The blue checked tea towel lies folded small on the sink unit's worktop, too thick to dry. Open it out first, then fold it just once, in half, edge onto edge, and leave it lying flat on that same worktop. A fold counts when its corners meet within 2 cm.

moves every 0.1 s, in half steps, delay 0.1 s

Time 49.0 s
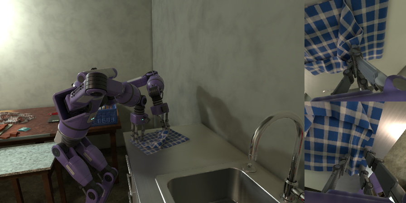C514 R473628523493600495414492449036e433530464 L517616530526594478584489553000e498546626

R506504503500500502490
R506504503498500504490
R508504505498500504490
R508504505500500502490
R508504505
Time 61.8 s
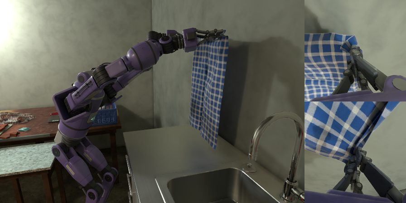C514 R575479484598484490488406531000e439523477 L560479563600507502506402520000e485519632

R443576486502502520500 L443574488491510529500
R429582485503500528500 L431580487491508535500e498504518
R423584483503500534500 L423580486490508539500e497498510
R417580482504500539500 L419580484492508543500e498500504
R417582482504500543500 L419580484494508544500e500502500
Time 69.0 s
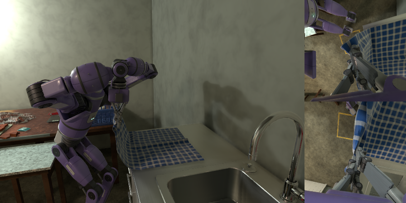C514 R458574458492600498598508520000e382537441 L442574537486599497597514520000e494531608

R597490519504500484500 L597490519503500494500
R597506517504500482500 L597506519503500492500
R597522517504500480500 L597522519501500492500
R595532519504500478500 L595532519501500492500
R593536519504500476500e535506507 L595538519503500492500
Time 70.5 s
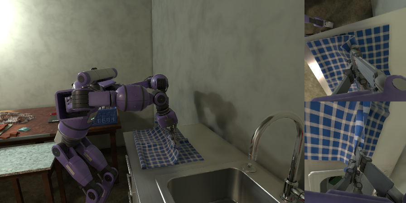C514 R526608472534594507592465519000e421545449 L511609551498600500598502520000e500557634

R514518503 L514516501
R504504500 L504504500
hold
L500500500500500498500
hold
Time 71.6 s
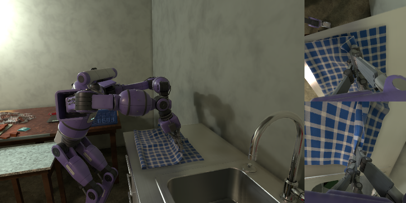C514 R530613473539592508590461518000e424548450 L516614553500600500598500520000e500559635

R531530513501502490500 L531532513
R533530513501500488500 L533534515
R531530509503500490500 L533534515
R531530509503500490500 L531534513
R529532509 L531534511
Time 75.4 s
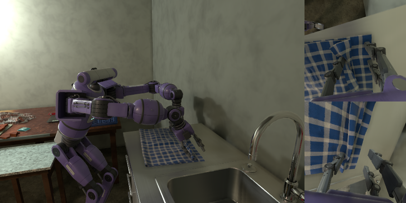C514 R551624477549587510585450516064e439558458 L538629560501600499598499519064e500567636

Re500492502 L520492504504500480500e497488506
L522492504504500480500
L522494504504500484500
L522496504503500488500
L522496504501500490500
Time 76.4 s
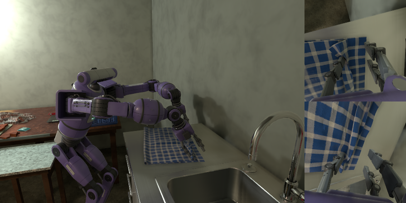C514 R551624477549587510585450516064e439557458 L548626562524597504595476519064e500564637

hold
hold
hold
L494502499497504506500
L486504497496508516500
L480504496498512524500
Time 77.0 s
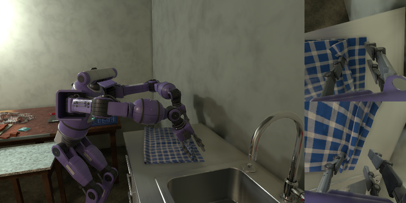C514 R551624477549587510585450516064e439557458 L549626562523597504596477518064e500564637

L476506494497516528500
L476508496497516528500
L478508496498514524500
L484510496498510520500
L490510499498506516500
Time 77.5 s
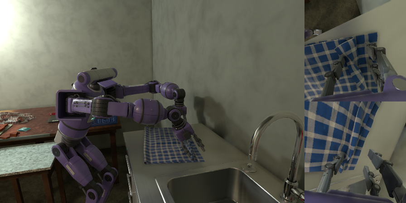C514 R551624477549587509585450516064e439557458 L543628561500600500600500505064e501567634

L490508501
L486508501500498504500
L478508498500492502500
L474508497500490502500e499496508
L474508497500490502500e497494512
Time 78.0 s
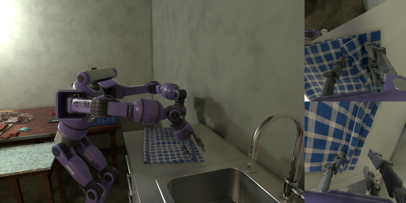C514 R551624477549587509585450516064e439557458 L539628560493600499600507505064e501568634

L472508497500490504500
L472508495500490504500
L474508495500490502500
L474508495500490502500
L474508495500492504500
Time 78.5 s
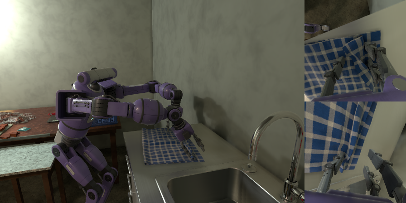C514 R551624477549587510585450516064e439557458 L532628559493600499599507514064e500567636

L478508496500492504500
L482508496500494502500
L490508499
hold
hold
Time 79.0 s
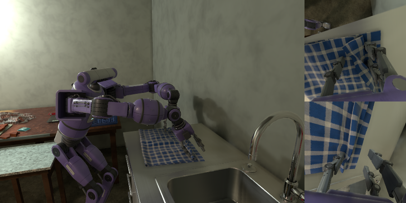C514 R551624477549587510585450516064e439557458 L528628558493600498598507519064e500566637

hold
L500496500501498492500
L500482502504498480484
L502468502505500472500
L498464500505500472467
L482474498504500482500
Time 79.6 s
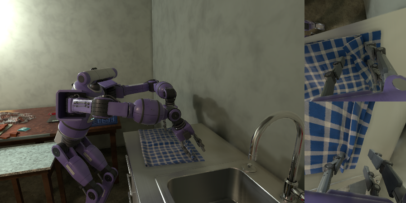C514 R552624477549587510585450516064e439557458 L528626558503600500598497519064e499564639

L464486495501500494460
L454494494500500502462e500490500
L448498493499500506500e500492500
L452504493499500506500e500498500
L460512494499500506500
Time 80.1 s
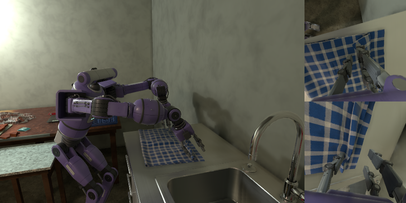C514 R551624477549587510585450516064e439557458 L518621557513599502597487519017e499560640

L476528496
L492540499500500502508
L498536500
L500522500500500502519
L504510500
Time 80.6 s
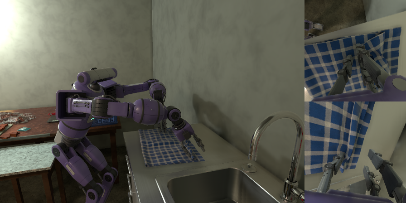C514 R551624477549587509585450516064e439557458 L512628556510599502598490519017e499564639

L508506503500500504525
L512506503
L514504503500500504511
L514504503500500504500
L512502503498500504511
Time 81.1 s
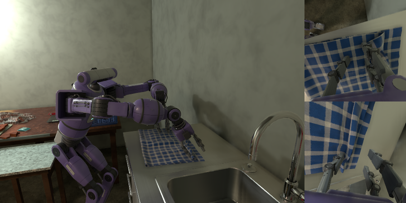C514 R551624477549587510585450516064e439557458 L514629557507600501598493519053e499564640

L512502503
L514504503500500502512
L514504503
L512504501500500502512
L512504501
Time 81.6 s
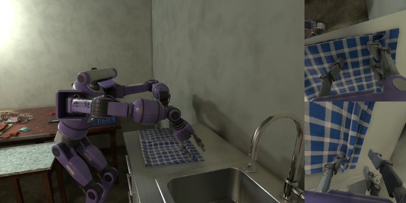C514 R551624477549587510585450516064e439557458 L518629557504600500598496520076e499565640

L512504503500500500512
L512504503
L512506501500500500512
L512506501
L512506503500500500510
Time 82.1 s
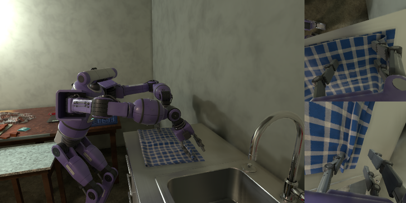C514 R551624477549587509585450516064e439557458 L521630558503600500598497519098e499566640

L510506503
L510506503500500500508
L510506501
L510506501
L508506501500500502500
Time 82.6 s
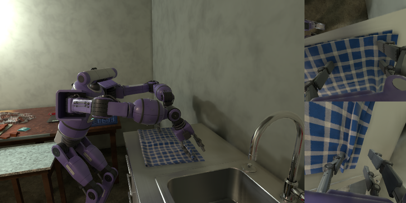C514 R551624477549587509585450516064e439557458 L524632559503600500598497519119e499567640

L508506503
hold
L502504500500500498497
L502504500500500498508
hold
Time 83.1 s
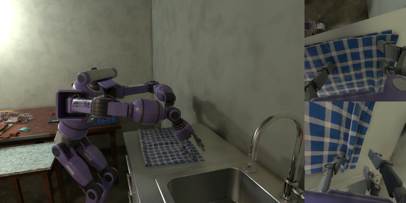C514 R551624477549587509585450516064e439557458 L525633559501600500598499519121e499567639

hold
L500506500500500498490
L500506500500500498490
L502504500500500498497
hold
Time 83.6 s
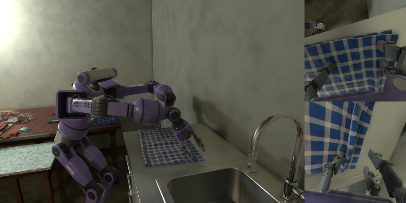C514 R551624477549587509585450516064e439557458 L525633559501600499598499519120e499568639

L500506500500500498490
L502510502502500498505
hold
hold
hold
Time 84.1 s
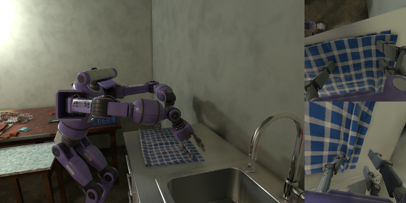C514 R551624477549587510585450516064e439557458 L525632559501600500598499519118e500567639

hold
hold
R484496496497500508478
R469490493496500516460 L500504502500500498500
R461488492496500522500
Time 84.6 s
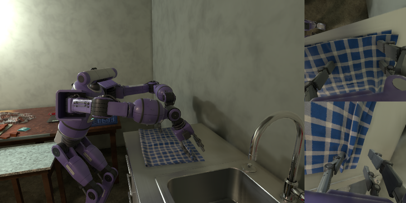C514 R550624477547588509586452517064e439556458 L525633559501600500598499519120e499568639

R457494490495500528460
R459498490495500530460
R465504491495500532472
R474516495493500529500
R486528497494500525500
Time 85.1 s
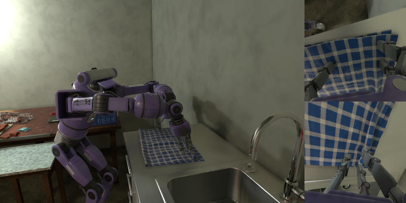C514 R539622474524597505595475519024e441553461 L525633559501600500598499519119e499568639

R494532497496500518500
R500526500499502510514
R502516500
R506508503500500502522
R508504501498500502500
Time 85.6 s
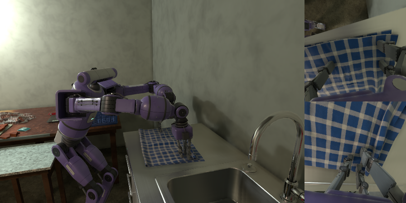C514 R537628474510599502598490518017e447557467 L525633559501600500598499519120e499568639

R510504503498500504532
R512504503500500504500
R512504501500500504518
R512504501
R510504501500500502500
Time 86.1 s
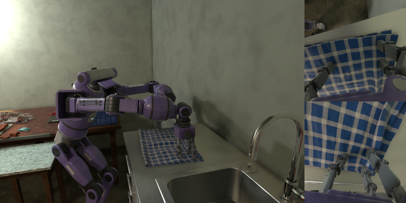C514 R540628475507600501598493519053e452558472 L525633559501600500598499519120e499568639

R510504501
R510504501
R506504501498500500500
hold
hold
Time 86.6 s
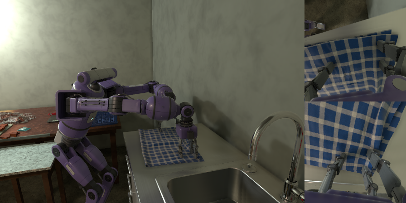C514 R542628475505600501598495518055e455560476 L525633559502600500598499519119e499568639

hold
R506504501500500500512
R508504501500500500519
R510506501
R510506501500500500524
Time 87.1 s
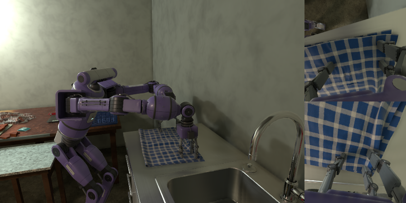C514 R542628475505600501598495518057e456560478 L525633559502600500598499519120e499568639

R510504501
R510502501500500502505
R508504503
R508504503
R508504501
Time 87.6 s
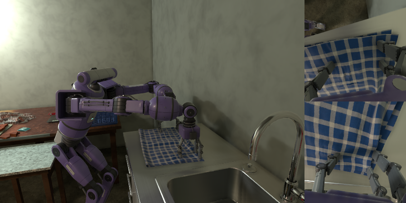C514 R545629475503600501598497518085e459563483 L525633559501600500598499519120e499568639

R508504501500500502500
hold
hold
hold
R496490498500500498500 L500492500e500490498
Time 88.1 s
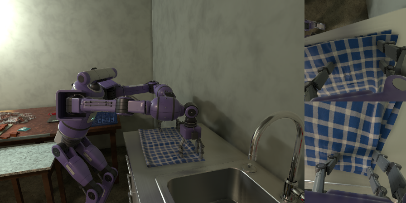C514 R546629476502600501598498518086e461565487 L525633559501600500598499519120e499568639

R492474499500500496490 L500480500500500496490e498482504
R482460498500500496487 L500466500501500494490
R472452499500500496476 L502458500501500494481
R456462502 L504464502502500496500
R445472503502500500468 L508472501502500496474
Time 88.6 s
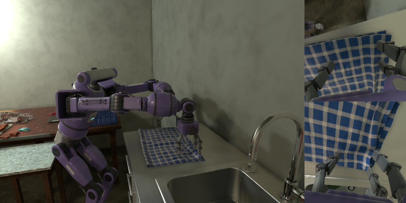C514 R542622476505600500598495518083e455557477 L526626559505600500598495519116e499564640

R437480504e443458444 L508478501500500496500
R437482506502500500489e445462450 L508478501500500496490
R435490506500500502500 L506482503
R436504502499500506494 L508486501500500498493
R438514498501500508500 L508490501
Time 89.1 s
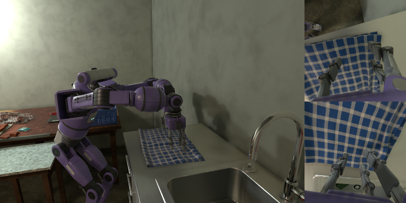C514 R526616477506600500598494519042e439547462 L527619560508600501598492519081e499561640

R442520498501500508500 L506490501
R452518499 L504492500
R466512501500500504500 L502494500
R482506500
hold
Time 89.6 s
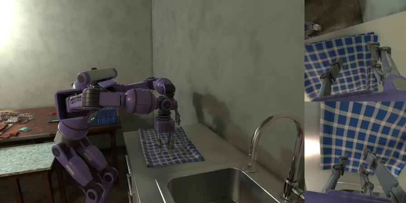C514 R511620477501600500598499519038e430546455 L529617560508600501598492519077e499560639

hold
hold
R497500506500500500496 L512500483500500498490
R495500512 L526498462500500496483
R492500515 L538496443503500494500
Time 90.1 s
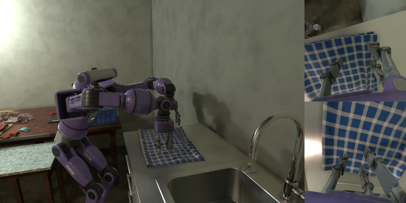C514 R510620477501600500598499518038e430546454 L530617558509600501598491519077e499560638

R490500519 L547496434503500492476e513496427
R490500523 L549496430501500490500e509492425
R490500523500500502496 L549494430501500490479
R490500525 L549494430501500490500
R490502523 L549496428501500490495
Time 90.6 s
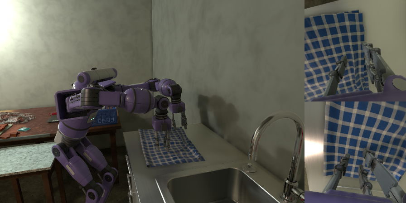C514 R508620483500600499598500518031e430545455 L542616541515599503597485519047e502560617

R490502523 L549496428501500490500
R490502523 L549496428501500490496
R492504523 L545508430501500492500
R494508524 L539522429499500494500
R496514522e504496504 L533532431
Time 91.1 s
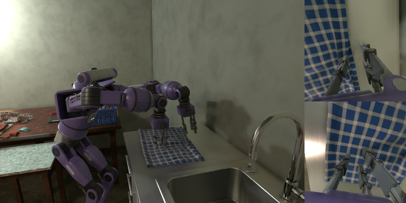C514 R505621489500600499598500518031e430544455 L555615521521598505596478519039e500561591

R496516520 L528536436
R497520514 L520536456
R497524508 L513536473
R500522504 L507528487
R500518502 L503520494500500498500
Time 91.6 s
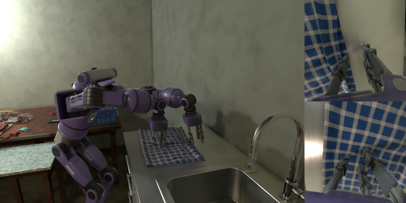C514 R504626494500600500598500518031e431545456 L562625508522597504596477519039e490568567

R498512500 L502512498
R496508500 L500508500
R492506497
R490506497
R488506497
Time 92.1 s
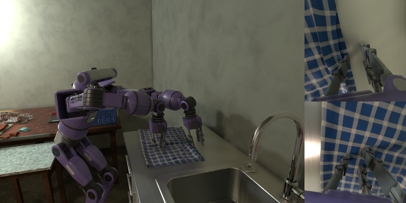C514 R503629494500600500598500518031e431546455 L561627507523597504595477519038e490569566

R488506497
R488506495
R488506495
R488506497
R490506497
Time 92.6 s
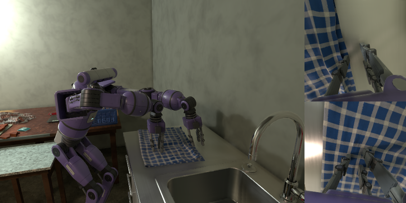C514 R501629493501600500598499518030e429546454 L561627507523597504595477519038e490569566

hold
hold
hold
R507490495500498502510 L501492508
R519476492500498502520 L498478520500500500507
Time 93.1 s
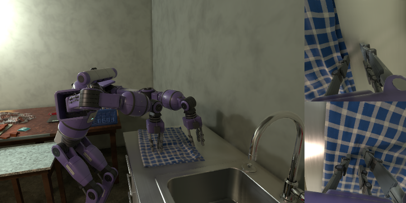C514 R500628493501600500598500519030e428546453 L561627507523597504595477519038e490569566

R539466492500500500500 L488466537500500504500
R551466489500500500529e530490525 L475464554499500506511e539472592
R564472484 L467472567497500508500e540476608
R572480483500500500529 L462480577497500512507e531480612
R574486481 L460484579499500512500e522486601
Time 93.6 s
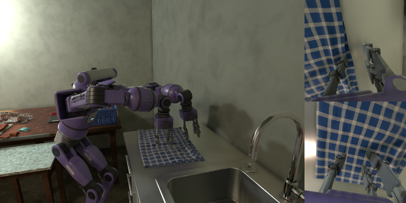C514 R513620489500600500598500519062e434544458 L556619520520598503596480519052e499564587

R572486481498500498505 L460486577499500512507
R568492480 L460494577499500514500
R564500480498500498507 L460502579499500514510
R562510480 L462512579499500514500
R560516480 L462518579499500514500
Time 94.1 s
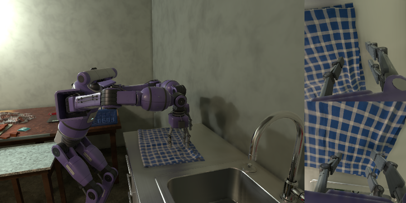C514 R532618484500600500598500519077e448549470 L545617541510599501598490519070e503562614

R556516479 L464522577499498514500
R552514481 L467520571499500512500
R544512484 L473516556499500510500e489498555
R529510491 L482512538499500508500
R515506493 L490506519
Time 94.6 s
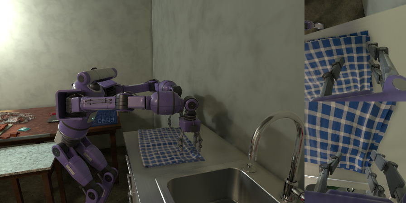C514 R545622480500600501598500519077e461560488 L536622559501600499598499520071e500564635

hold
hold
hold
R498512496 L498510496500500502500
R495522491500500502500 L499520494499500506500
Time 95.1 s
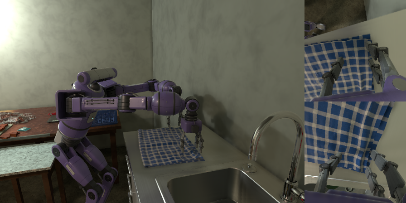C514 R547622479501600500598499519077e463562492 L536623561500600499598501519071e500564638

R495526489 L501524494
R497522494 L502520496500500502500
R496516496 L502516500
R496512498500502500504 L500512500
R498510500 L502510500
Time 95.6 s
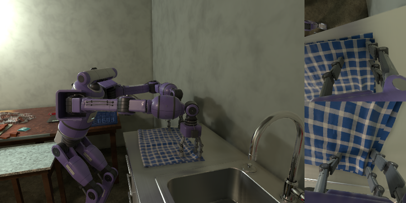C514 R545628477500600500598500519077e462564490 L536628560496600499598504519071e500567636

R500508500 L502510502
R502506498 L502510504500498502500
R502506496500500500508 L499508506
R502506496 L501508510500496502500
R503504494 L501510512500494502500
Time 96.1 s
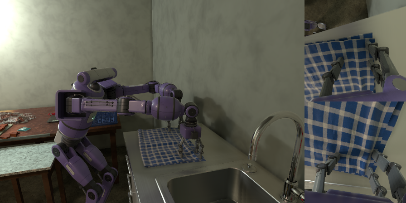C514 R545630477500600500598500518085e462565490 L536629560497600499598503520071e500567636

R503504494 L499508512500494502500
R503504494 L499508512500494504500
R503504492 L499508512500494504500
L499510510502494502500
R500504498 L499510508
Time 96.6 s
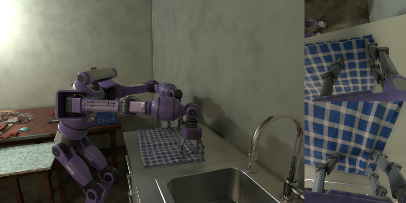C514 R546630475500600500598500519086e463567492 L536629563497600498597503525071e499567639

hold
R500504498
hold
hold
R502502500500500500500
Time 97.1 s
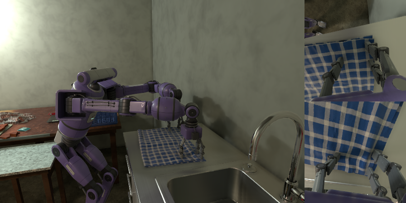C514 R546630475500600500598500519086e464567493 L536629563498600498597503526071e499567639

hold
hold
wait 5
R502502500500500500506
R500504500 L499508506
R498506498500500502500 L499508508500498504500
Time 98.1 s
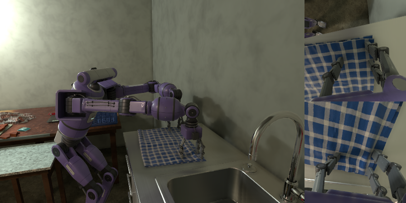C514 R546630475501600500598499519085e463567492 L536629563498600498597503526071e499567639

L499508508
L499508508
R500504500 L499510508
L499510508502498502500
hold
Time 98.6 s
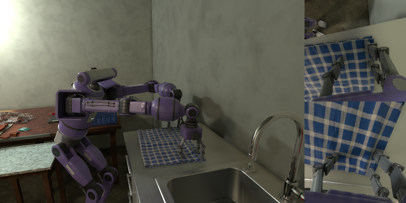C514 R546630475500600500598500519092e463567493 L536629564497600498597503526071e499567640

hold
L500508504
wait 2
R498498498 L500502504
R498490498 L500494504500498504503
R498480500 L500482504500498502500
